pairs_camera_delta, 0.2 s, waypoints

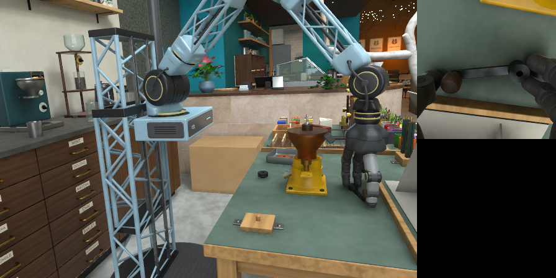R 413 129 826, 6 98 21, 21 -22 95, 106, tips 0 -71 176, 30 59 178, 0 58 178, -30 125 157. Camera 349, -6 -98 -21

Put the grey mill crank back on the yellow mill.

position x=+0 y=-2 z=-1 rotation rx=-0.2 ry=+0.0 rz=+0.0 grip=-18 thumb thumb_x=+0 thumb_y=+14 thumb_z=+0 index index_x=+0 index_y=-9 index_z=+0 middle middle_x=+0 middle_y=-8 middle_z=+0 ring ring_x=+0 ring_y=-6 ring_z=+5
